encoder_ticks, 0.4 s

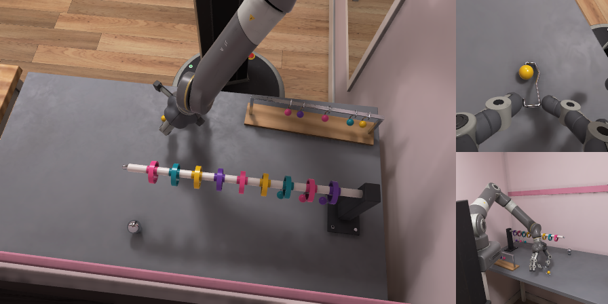R joints -15 63 -44 109 -136 -43 16, 438 -253 851, -31 -27 -91, -66 75 0, 22, tips 0 -24 176, 30 95 176, 0 22 178, -30 95 176. Torso joints 859. Base. Camera 957 -191 1784, -37 7 -92, 20 98 0
1875,2768,1548,3291,497,1564,2230,22,0,-24,176,30,95,176,0,22,178,-30,95,176,859,0,0,2048

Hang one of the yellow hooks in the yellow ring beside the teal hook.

1904,2792,1535,3237,506,1444,2308,38,0,-32,176,30,118,163,0,30,178,-30,115,165,859,0,0,2048
